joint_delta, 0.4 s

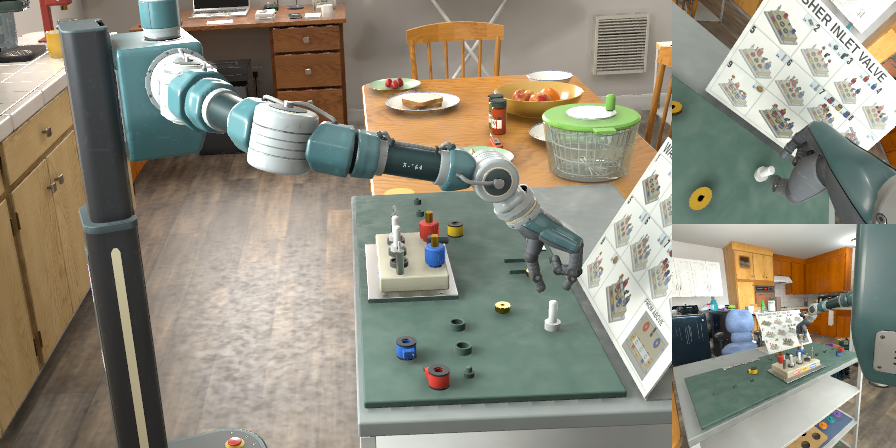R joints 84 80 -99 66 93 -39 4, 537 -619 894, 0 1 -100, 95 -30 0, 14, tips 15 26 124, 15 67 125, 6 44 74, -10 40 66, -21 39 59. Torso joints 677. Base. Camera -216 -1800 1548, 29 88 -36, 94 -33 -5

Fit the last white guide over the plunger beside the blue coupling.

R492499499500500508503501t500500500i499500500m500500500r500500500l500500500 B500500500
